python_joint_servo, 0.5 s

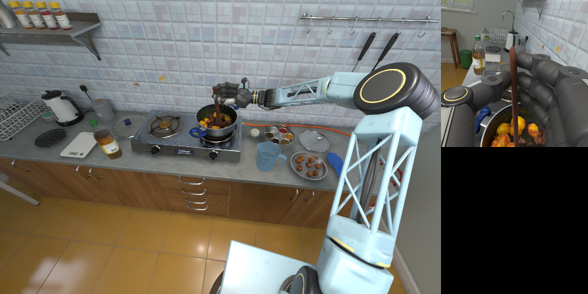R joints 13 50 41 90 74 57 -44, 767 454 378, -4 100 -6, 100 4 6, 1, tips 0 -14 174, 30 8 177, 0 10 178, -30 13 178. Torso joints 516. Base. Head 16 48. Camera 16 224 846, 65 18 -74, 27 -96 0
arm.servo_j([0.222, 0.873, 0.719, 1.569, 1.288, 0.993, -0.767])
arm.gripper.move(0.001)
arm.move_thumb(0.000, -0.014, 0.174)
arm.move_index(0.030, 0.008, 0.177)
arm.move_middle(0.000, 0.010, 0.178)
arm.move_ring(-0.030, 0.013, 0.178)
torso.move(0.516)
base.move(0.000, 0.000, 0.000)
head.move(0.275, 0.832)

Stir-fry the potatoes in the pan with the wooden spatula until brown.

arm.servo_j([0.112, 0.908, 0.740, 1.512, 1.370, 0.866, -0.794])
arm.gripper.move(0.000)
arm.move_thumb(0.000, 0.011, 0.162)
arm.move_index(0.030, -0.004, 0.172)
arm.move_middle(0.000, -0.008, 0.169)
arm.move_ring(-0.030, -0.007, 0.169)
